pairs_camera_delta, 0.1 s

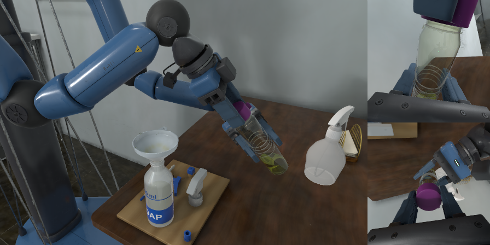R 112 -21 502, 62 66 42, 23 -67 71, 46. L 179 55 531, 27 52 -81, -77 62 15, 50. Base. Camera 444, 0 -88 -47

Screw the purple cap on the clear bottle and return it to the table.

R: position x=+1 y=+0 z=+0 rotation rx=+15.5 ry=+16.5 rz=+10.5 grip=-9 | L: position x=-1 y=-1 z=-1 rotation rx=-0.1 ry=+0.2 rz=-0.2 grip=-8 | base forward=+0 left=+0 turn_left=+0.0
